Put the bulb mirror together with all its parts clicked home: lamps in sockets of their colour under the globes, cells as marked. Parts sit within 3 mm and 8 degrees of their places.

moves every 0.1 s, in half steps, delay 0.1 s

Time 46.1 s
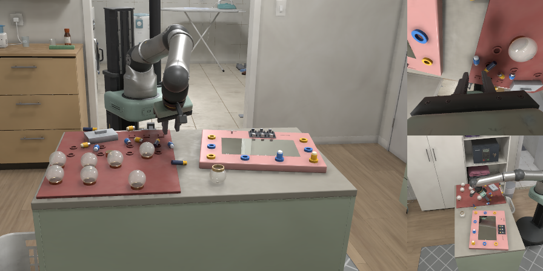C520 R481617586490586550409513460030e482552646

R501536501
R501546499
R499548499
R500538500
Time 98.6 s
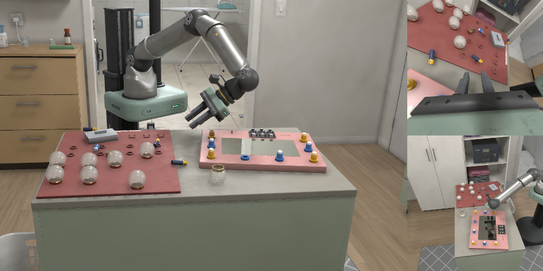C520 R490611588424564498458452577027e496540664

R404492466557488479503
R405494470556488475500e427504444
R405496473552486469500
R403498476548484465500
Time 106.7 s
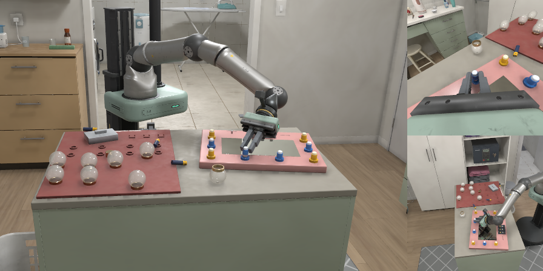C520 R539622558454550427415500553016e500562656

hold
hold
hold
R500510500
R500522500
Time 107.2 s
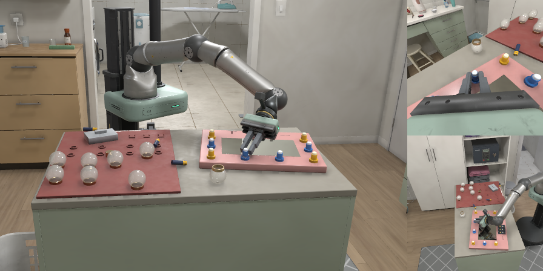C520 R539622558455550427415500553016e501562656

R500530500
R500538500
R500540500
R500536500
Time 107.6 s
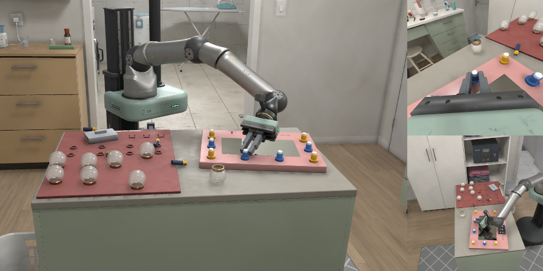C520 R539623558454547425415501553016e502564656

R500516500
R500500500
R500496500
R500494500
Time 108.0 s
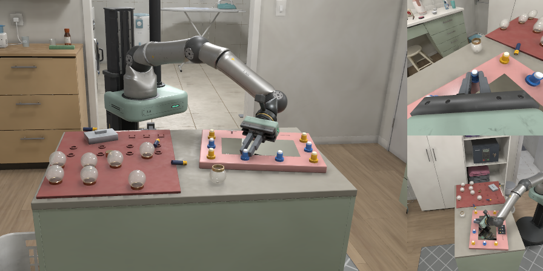C520 R539624558454550426415500553016e501563656

hold
hold
R500496500497500500510
R500496500497500500508
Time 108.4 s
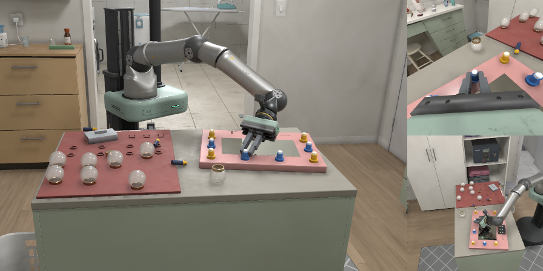C520 R539624558455550427415500553022e501562656

R500498500500500500500
R500500500
R500488500
R497474500
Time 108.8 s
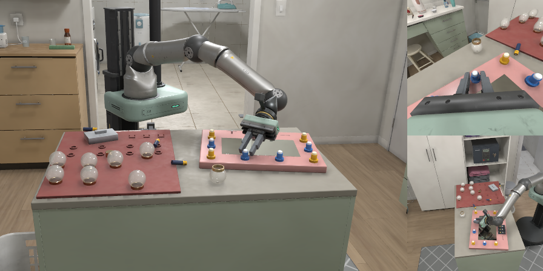C520 R539622558455550426415500553024e501562656

R477466495507504495500
R453462486515510489500
R427466479522518482500e441464467
R410476480527524476503
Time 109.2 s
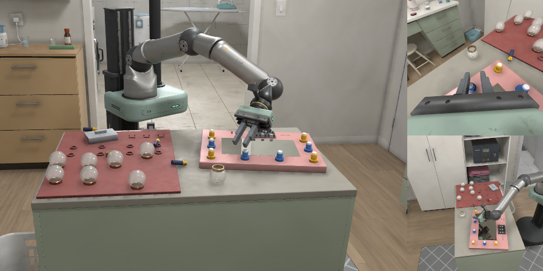C520 R530614556454561436419501559024e492554652

R400484482531526472500
R400490490531526469500
R401496496531530466500
R402502500531532466500
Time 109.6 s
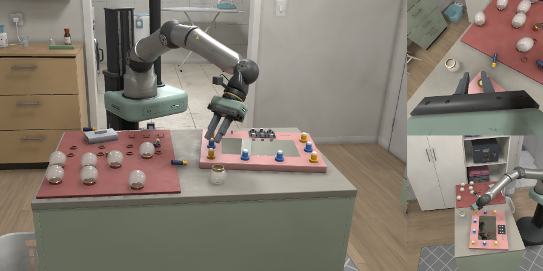C520 R507612553460583462434503575027e475547645

R412508504530530465500
R427514506527526468500
R448524506519518477500
R471534505511512485500
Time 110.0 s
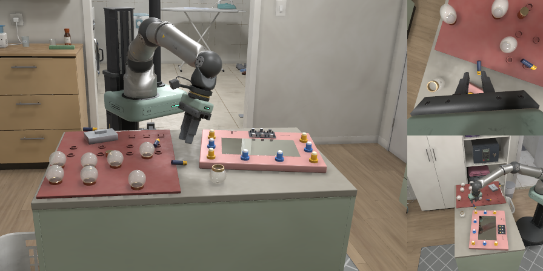C520 R491615554476596486450500587027e459547639

R489528503
R497518500501502499500
hold
R499502499
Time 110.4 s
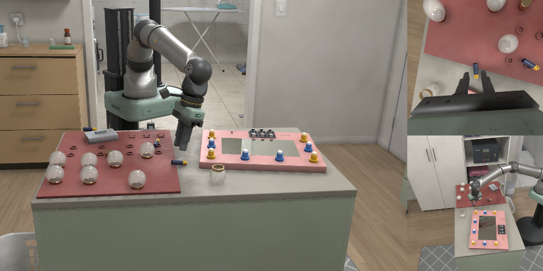C520 R489619554478597488453500588027e457548638

hold
R500502500
hold
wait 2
R499516501499500501500
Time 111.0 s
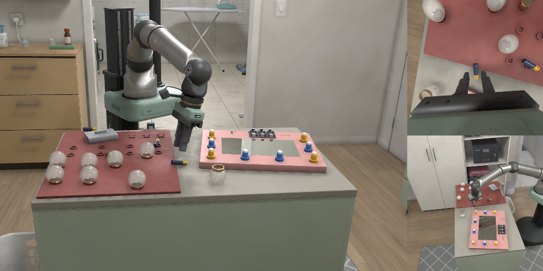C520 R489619554478597488453500588027e457548638

R497534500
R497546500499500501500
R499550501
R500538500
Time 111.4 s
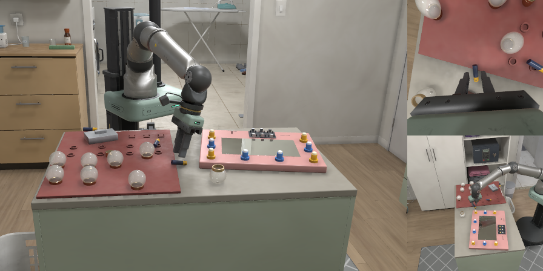C520 R489627555477597488453500588027e457551637

R499522499e498512493
R500510500e497508494
Re499502499
hold
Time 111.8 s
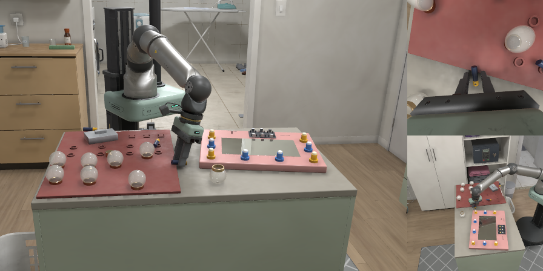C520 R489632555477597487453500588027e457552637

R500500500500500500489
hold
hold
hold
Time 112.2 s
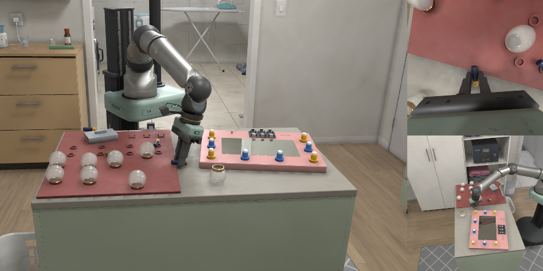C520 R489632555477597487453500588016e457552637

R500500500500500500484
hold
hold
hold
R500484500
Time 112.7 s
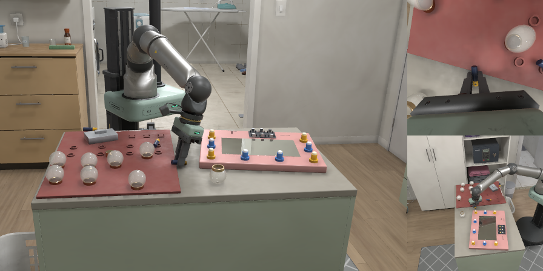C520 R489632555477597487453500588012e457552637

R501468501500502500500
R507452504499506499500
R520444508497514497500
R549446523494532492500
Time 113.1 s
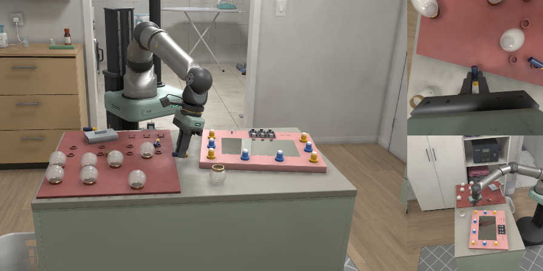C520 R491622555478597487458502591012e458548639

R575460539491552486500
R585472546489560485500
R586480552492564485500e532482518
R586486554492564485500e531484520
